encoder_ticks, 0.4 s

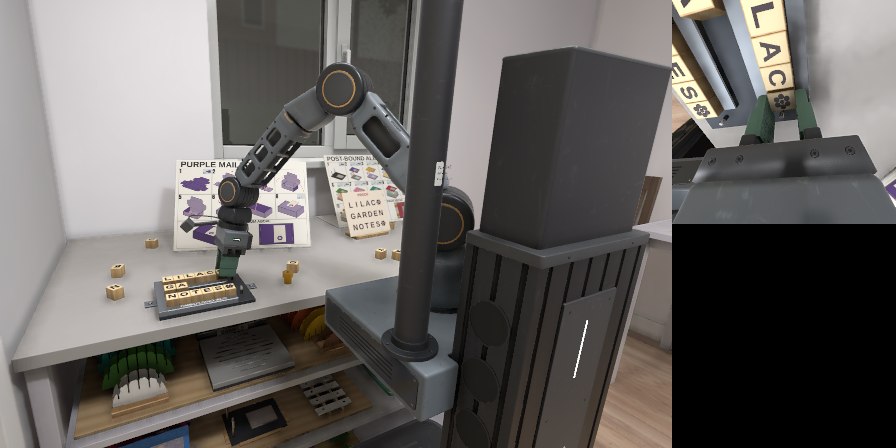R joints -42 36 102 16 36 -60, 401 353 777, -1 21 -98, 100 1 -1, 28. Torso joints 388. Base. Camera -454 525 1119, 85 -47 -26, -48 -88 3
1565,2453,3209,2228,2456,1364,28,388,0,0,2048

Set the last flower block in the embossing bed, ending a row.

1560,2457,3203,2225,2456,1371,23,388,0,0,2048
